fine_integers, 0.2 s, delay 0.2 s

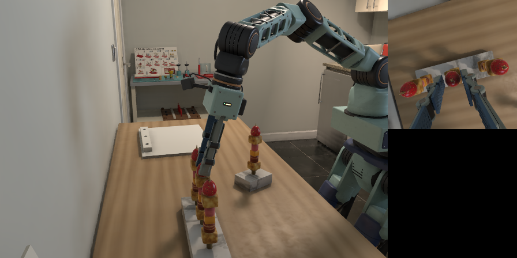R 667 324 197, 26 -1 -97, -1 -100 0, 34. Base. Camera 793 1010 504, -14 -94 -31, -99 15 -1
66691,32363,19655,31116,-219,4079,3443,0,0,0

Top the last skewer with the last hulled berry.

66689,32371,20273,31134,-212,4099,4066,0,-12,0
